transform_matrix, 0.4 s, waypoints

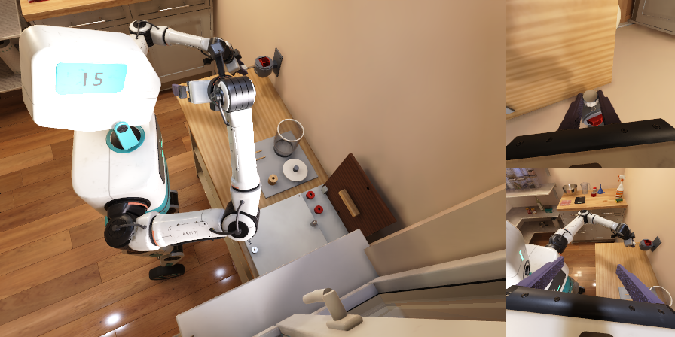R 290 77 1395, -22 70 -68, 98 14 -17, 128. L 516 508 1014, 51 33 -79, -21 94 26, 36. Base. Camera 257 -476 2012, 18 42 -89, 97 -20 10
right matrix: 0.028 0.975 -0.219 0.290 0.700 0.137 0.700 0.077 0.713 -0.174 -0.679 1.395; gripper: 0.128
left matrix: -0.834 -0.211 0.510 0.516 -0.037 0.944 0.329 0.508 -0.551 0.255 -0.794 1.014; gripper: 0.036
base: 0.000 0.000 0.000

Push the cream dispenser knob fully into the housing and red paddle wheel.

right matrix: 0.028 0.975 -0.220 0.289 0.700 0.138 0.701 0.077 0.714 -0.174 -0.679 1.395
left matrix: -0.831 -0.215 0.512 0.527 -0.040 0.943 0.330 0.512 -0.554 0.254 -0.793 1.014; gripper: 0.000
